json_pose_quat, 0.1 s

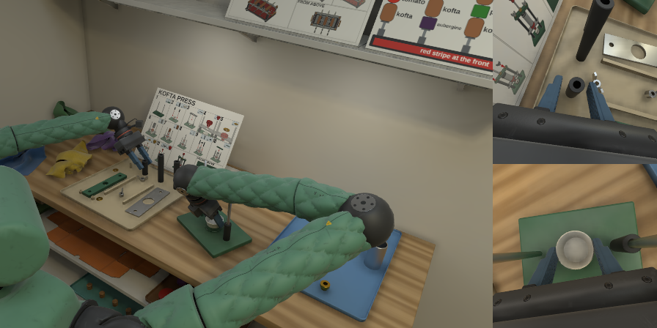R 634 -293 55, 39 -32 -87, -62 -78 0, 56. L 906 36 50, -22 -67 -71, -95 31 0, 40. Base. Camera -399 -463 843, 87 7 -48, 14 -98 11
{"right": {"position": [0.634, -0.293, 0.055], "rotation": [0.088, 0.911, -0.319, 0.244], "gripper": 0.056}, "left": {"position": [0.906, 0.036, 0.050], "rotation": [0.310, 0.543, -0.748, 0.223], "gripper": 0.040}, "base": [0.000, 0.000, 0.000]}

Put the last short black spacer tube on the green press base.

{"right": {"position": [0.635, -0.293, 0.047], "gripper": 0.054}, "left": {"position": [0.905, 0.035, 0.050], "gripper": 0.016}}
